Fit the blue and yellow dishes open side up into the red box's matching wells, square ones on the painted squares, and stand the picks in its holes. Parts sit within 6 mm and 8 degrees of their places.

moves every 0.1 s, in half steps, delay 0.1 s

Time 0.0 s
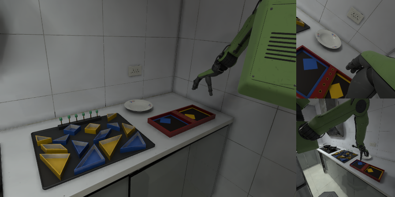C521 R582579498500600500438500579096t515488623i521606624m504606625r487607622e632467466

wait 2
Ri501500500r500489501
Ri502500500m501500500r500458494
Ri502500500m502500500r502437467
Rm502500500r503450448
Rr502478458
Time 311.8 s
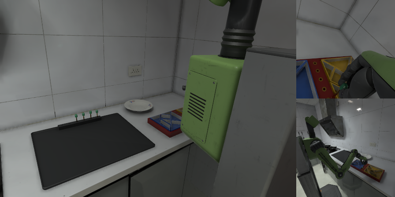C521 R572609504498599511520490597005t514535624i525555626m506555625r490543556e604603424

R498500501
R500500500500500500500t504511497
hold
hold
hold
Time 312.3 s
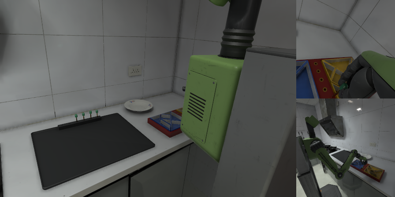C521 R572609504498599512520489597005t514535624i525555626m506555625r490543556e604603423

R500502500
hold
hold
hold
R498502496499498498500
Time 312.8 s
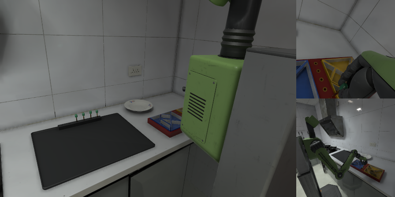C521 R572609504498599512520489597005t514535624i525555626m506555625r490543556e604604423

R496506496499496498500
R493510495499494498500
R495510494499494498500
R499510498
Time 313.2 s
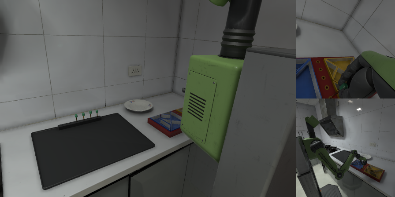C521 R571610503499599511517490598005t515535624i525555626m506555625r490543556e604604422

R501508502
R503508505
R503508505500500500500
R504510504
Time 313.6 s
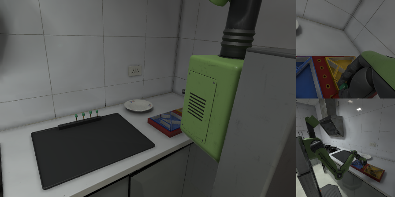C521 R572612504499599511516489598005t515535624i525555626m506555625r490543556e604605421

R504510503
R503508501
R500506500
R499506498
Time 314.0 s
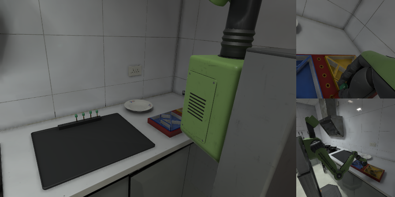C521 R572614504499599511516489598005t515535624i525555626m506555625r490543556e605605421

R496506497
R496508497500498500500
R496508500
R496508500500498500500
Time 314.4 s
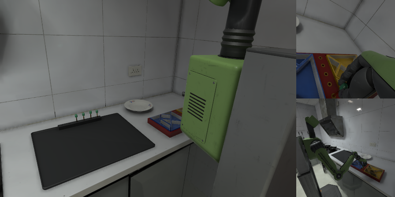C521 R572616504499599511515490598005t515535624i525555626m506555625r490543556e605605420

R494508501
R496508500
R498508501500500500500
Rm500499500
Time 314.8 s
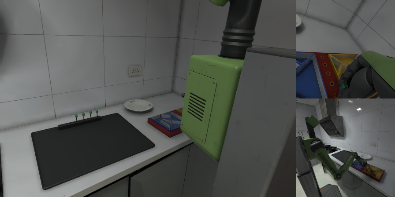C521 R571617504498599510514490598005t514535624i525555626m506555625r490543556e604606419

hold
R499500498
hold
Rt503508498i498493497
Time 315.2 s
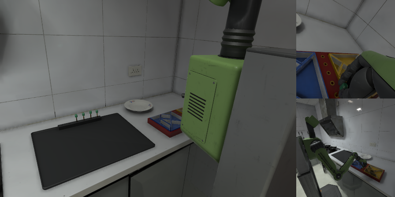C521 R571618504498599510514490598005t514535624i525555626m506555625r490543556e604606419

Rt501503499i499497499m500499500
Rt500499500i500501500m500501500
Rt500498500i500502500m500502500
Rt500497500i500503500m500504500
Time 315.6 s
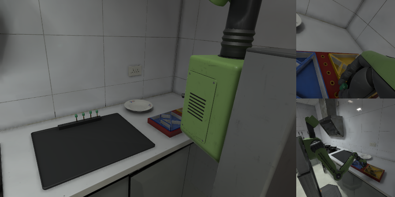C521 R571618504498599510514490598007t514534624i525557626m506555625r490543556e604606419

Rt500496500i500504500m500505500
Rt501493500i499509499m500508500r500498504
Rt501497500i499507499r500499505
Rr500499505
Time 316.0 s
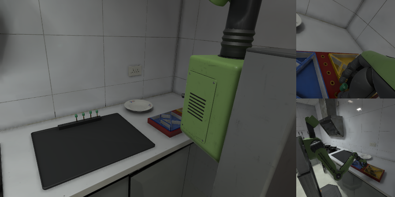C521 R571618504498599510514490598020t515528624i524563626m506563625r490542558e604606419

Ri500501500r500499506
hold
Rr500499504
R500498500
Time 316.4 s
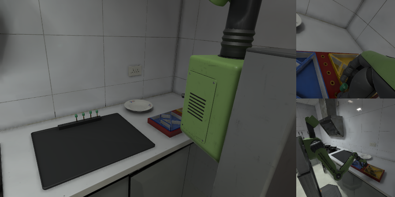C521 R571618504498599510514490598022t515528624i524566625m506565625r490541565e604606419

R500490500
R500480500502500499500
R498466501
R500456504501500497500
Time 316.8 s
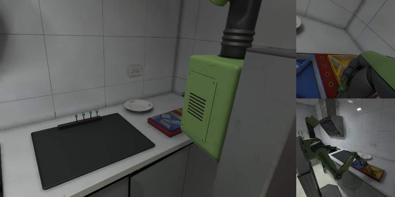C521 R571615504499599511514489598022t515528624i524566625m506565625r490540566e604606419

R506456526499506498500
R518466554495512498500
R527478580489514496500
R535490596487514496500
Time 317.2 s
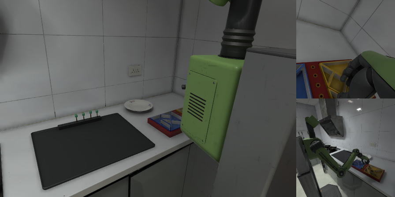C521 R573607511501600509519491598022t515528624i524566625m506565625r490540566e602601427

R541510605487510496500
R544524605488506495500
R542524597493506499500
R541516585499508503500
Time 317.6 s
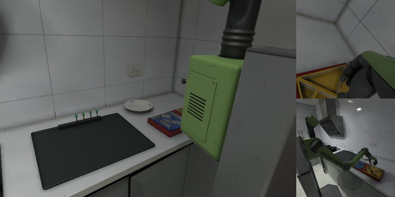C521 R581610532504600499526500597022t515528624i524566625m506565625r490540566e597590442

R533506566504510504500
R526498547505510506500
R515496526
hold
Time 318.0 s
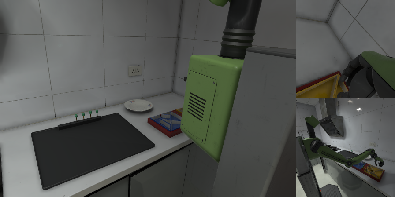C521 R587610545500600499532501595022t515528624i524566625m506565625r490540566e594578451

hold
hold
B500500502
B500500508
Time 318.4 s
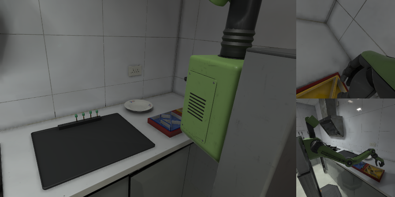C521 R587610545500600500532500595022t515528624i524566625m506565625r490540566e595579451

B500500519
B500500530
R496500500 B500500540
B500500549
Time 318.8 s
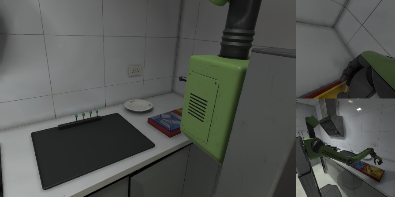C521 R575610547500600500526500597022t515528624i524566625m506565625r490540566e590579453

B500500557
B500500564
R497500499 B500500570
R497500499500500500500 B500500575
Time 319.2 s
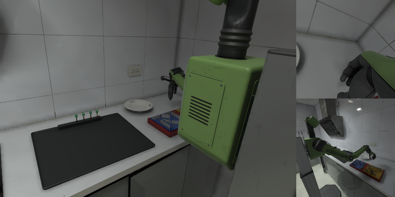C521 R541610547500600500509500600022t515528624i524566625m506565625r490540566e572579457

B500500580
B500500583
B500500585
B500500585
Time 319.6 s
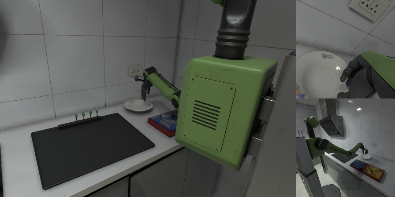C521 R489611536500600500483500599022t515528624i524566625m506565625r490540566e540579457

B500500584
B500500581
B500500578
B500500573
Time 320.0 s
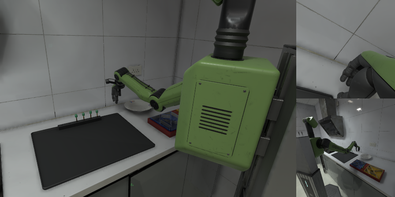C521 R446610515500600500460500592022t515528624i524566625m506565625r490540566e514579450

B500500567
B500500560
B500500552
B500500544
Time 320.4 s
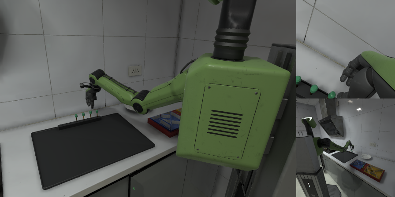C521 R420610495500600500446500584022t515528624i524566625m506565625r490540566e500579443

R501500502 B500500534
B500500524
B500500514
R503500501
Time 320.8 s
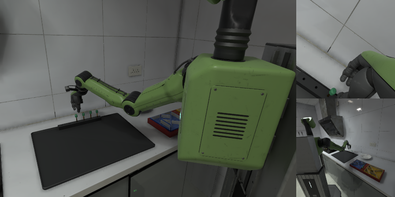C521 R407611482500600500438500579022t515528624i524566625m506565625r490540566e490579437

hold
R501498502
hold
hold
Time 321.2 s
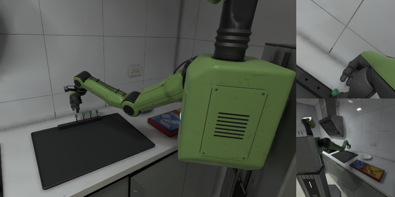C521 R407610482500600500438500579022t515528624i524566625m506565625r490540566e490579436

hold
R498514496
R497528495500498500500
R497536495
R496534497500498500500
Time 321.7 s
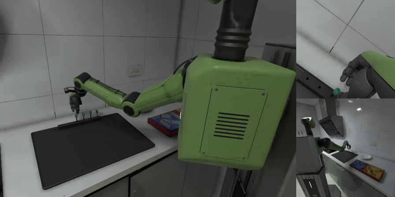C521 R407614482500600500438500578022t515528624i524566625m506565625r490540566e490580436

R499528498
R500520500
hold
hold
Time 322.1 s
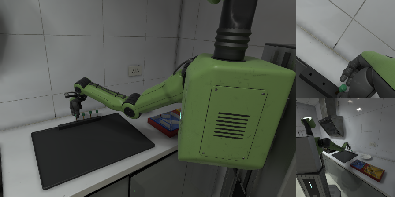C521 R406619482500600500437500578022t515528624i524566625m506565625r490540566e490581435

hold
hold
hold
R499500498
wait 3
Rt500505500i500495500m500495500
hold
Rt500505500i500495500m500495500
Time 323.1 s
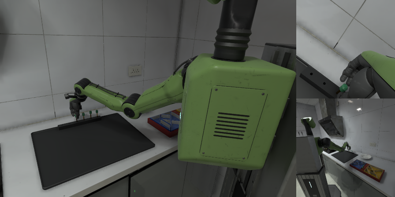C521 R406619481500600500437500578020t515529624i524565625m506564625r490540566e490581435

Rt500505500i500495500m500495500
Rt500504500i500495500m500495500
Rt500505500i500495500m500495500
Rt500501500i499498500m500499500
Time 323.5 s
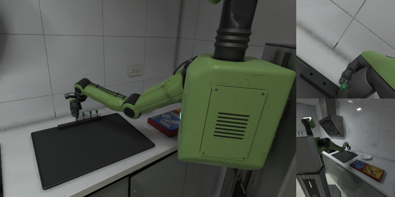C521 R406619481500600500437500578008t515535625i524558626m506557626r490540566e490581435

R499500498500500500500t500506498i499498499m500498499r500500499
Rt501511496i499496498m500496497r500500497
Rt501512496
Ri499494498m500494497r500500497
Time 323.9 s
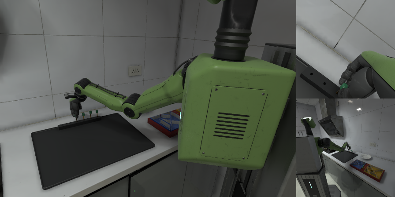C521 R406619481500600499437500578006t515536624i524557626m506557625r490540564e490581435

Rr500500497
hold
Rr500500497
hold
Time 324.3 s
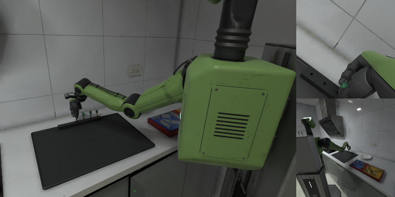C521 R406619481500600499437500578005t516536624i524557625m506557625r490540561e490581435

R500494500r500501497
R500486500
R500472500
R500458500m500495498r500501498
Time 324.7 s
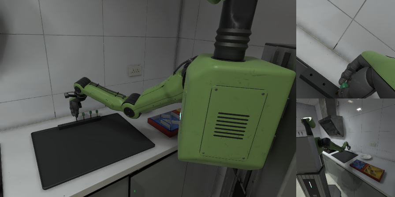C521 R406617481500600500437500578005t516536624i524557625m506557625r490541557e490580435

R512450496502504499500
R532450493500506496500
R560458486501512493500
R582464481501520493500
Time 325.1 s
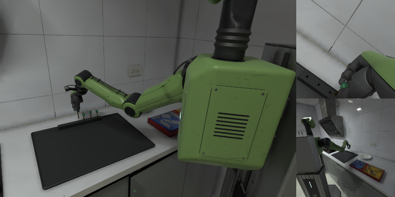C521 R410608480502600500440501580006t516536624i524557625m507557625r490542556e491580437

R599476475500526496500
R612486473502534499500
R611498471502538504500
R601508474501538506500
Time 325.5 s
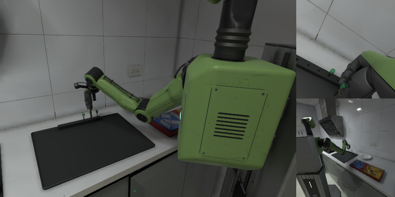C521 R431603475503600501457500590006t516536624i524557625m507557625r490542556e504588441

R583510478500534504500
R563508484498528501500
R542506490497520499500
hold
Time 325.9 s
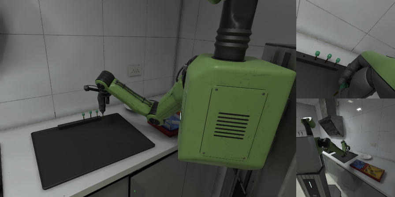C521 R448605471500600501479499598006t516536624i524557625m507557625r490542556e518593444

hold
R500500500
R500500500500500500500
B500500498
B500500490
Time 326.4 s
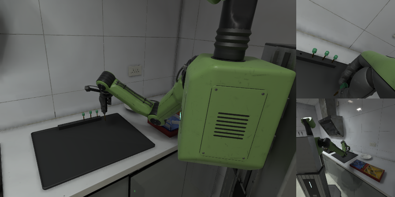C521 R448605471500600500481500598006t516536624i524557625m507557625r490542556e518593444

B500500477
R503498501 B500500464
B500500453
R503500501 B500500444
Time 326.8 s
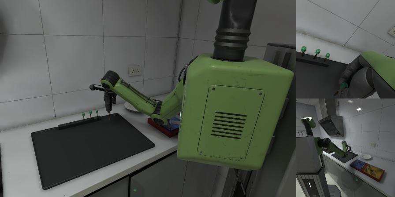C521 R458605479500600501488499599006t516536624i524557625m507557625r490542556e528593448

B500500436
B500500429
R502500499500500500500 B500500423
B500500420
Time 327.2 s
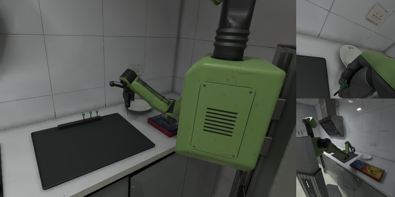C521 R481605493500600501504499600006t516536624i524557625m507557625r490542556e543593450

B500500419
R500498500 B500500419
B500500421
B500500426
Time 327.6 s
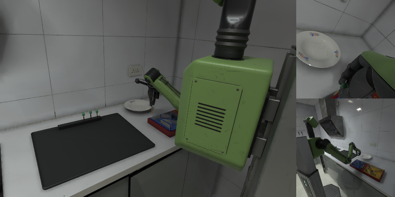C521 R522605507501600501530499595006t516536624i524557625m507557625r490542556e573593450

B500500432
B500500439
B500500448
B500500458
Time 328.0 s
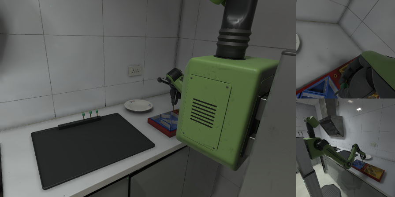C521 R550605511501600500546499589006t516536624i524557625m507557625r490542556e588593446

R497500499 B500500470
B500500482
hold
R498498501
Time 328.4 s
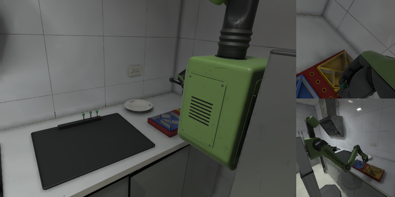C521 R566605510500600500554500584006t516536624i524557625m507557625r490542556e597593443

hold
R500500500
hold
hold
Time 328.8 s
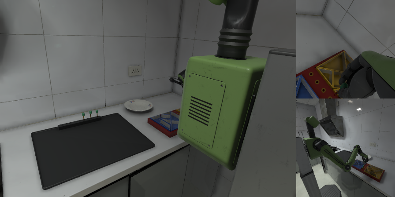C521 R565605510500600500554500584006t516536624i524557625m507557625r490542556e597593443

R501510497503502501500
R503520496506504504500
R506526495506506504500
R506526495506504504500
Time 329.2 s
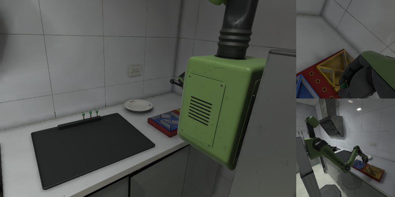C521 R566608510499600503556498583006t516536624i524557625m507557625r490542556e599594440

R503520496504502503500
R499512498
R500508500
R500510500
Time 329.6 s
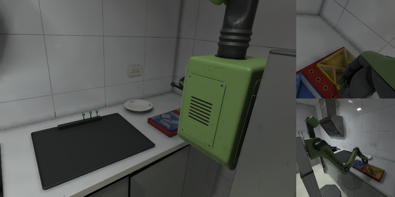C521 R566612510497600505557497582006t516536624i524557625m507557625r490542556e601596438

R500510500
R499510498
R500510500
R500512500500500500500
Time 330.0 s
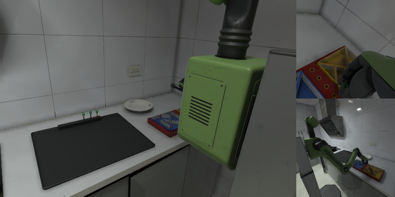C521 R566614510497600505557498582006t516536624i524557625m507557625r490542556e601596438

R502512499
R505510497t502510497m499494498r500501500
R506508499
R506508499
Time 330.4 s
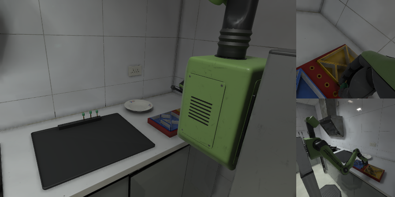C521 R567616509497600505557498582005t516536624i524557626m506556625r490543556e602597437

R504508500t501509497m500496498
R503508501t500507498i499495499m500498499
R500506500500500500500r500500501
hold
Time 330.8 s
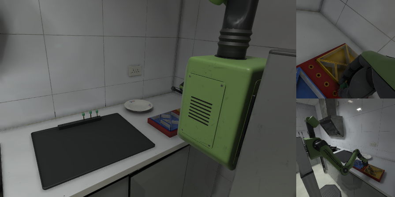C521 R568618510497600505557497582006t516536624i525557626m506556626r490543556e603597436

Rm500497498
hold
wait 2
R502500499
R502502499
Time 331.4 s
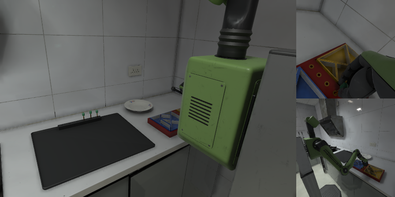C521 R568618509497600505557497582006t516536624i525557626m506556625r490543557e603597436

hold
hold
Rt500506498i499496498m500498499
Rt500502500i500499500m500499500
Rt500499500i500501500m500501500
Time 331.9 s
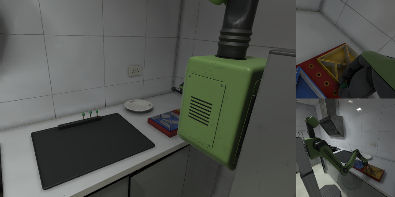C521 R568618509497600505557497582006t516536624i525558626m506556625r490543557e603597436

Rt500498500i500502500m500502500
Rt500497500i500503500m500504500
Rt500496500i500504500m500505500
Rt500494500i499507500m500507500r500498504
Rt499496500r500499505
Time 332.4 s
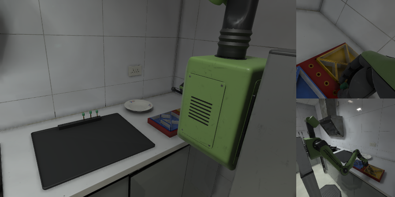C521 R568618509497600505557497582015t516532625i525562626m506561625r490543557e603597436

Ri499503499r500499505
Rt499499500r500499505
Rr500499504
Rr500499503
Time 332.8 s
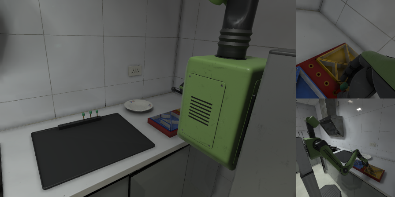C521 R568618509497600505557497582022t515529625i524566625m506565625r490541563e603597436

R500498500
R500490500
R500480500
R500468500501500497500
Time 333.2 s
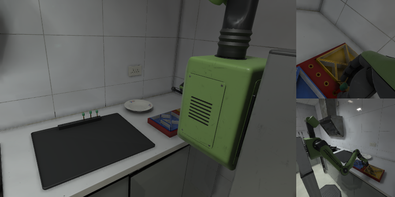C521 R568617509498600505557497582022t515528625i524566625m506565625r490540566e603596436

R499460503
R492458520499496498500
R483466542497492499500
R471480566495484498500
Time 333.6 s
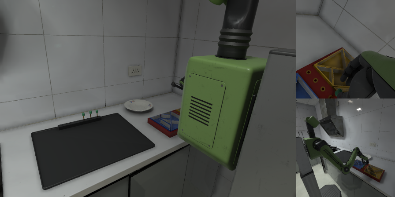C521 R567610511499600505556496582022t515528625i524566625m506565625r490540566e601594440

R463496582491476500500
R458510590492470497500
R456520591495468498500
R464518588497472499500
